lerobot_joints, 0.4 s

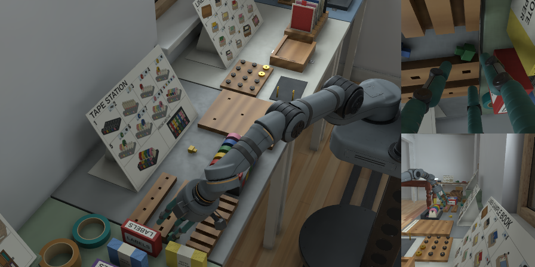R joints -53 -18 68 40 -51 72 25, 473 627 46, 50 6 -87, -55 79 -26, 50. Torso joints 669. Base. Camera -22 1412 1232, 33 -66 -67, -90 -44 -1
{"j1.pos": -52.6, "j2.pos": -18.0, "j3.pos": 68.3, "j4.pos": 39.5, "j5.pos": -50.7, "j6.pos": 72.3, "j7.pos": 24.6, "grip.pos": 39, "t1.pos": 668.7, "forward.pos": 0.0, "left.pos": 0.0, "turn_left.pos": 0.0}

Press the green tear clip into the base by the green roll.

{"j1.pos": -52.3, "j2.pos": -18.4, "j3.pos": 69.1, "j4.pos": 39.6, "j5.pos": -50.6, "j6.pos": 71.1, "j7.pos": 25.5, "grip.pos": 39, "t1.pos": 668.6, "forward.pos": 0.0, "left.pos": 0.0, "turn_left.pos": 0.0}
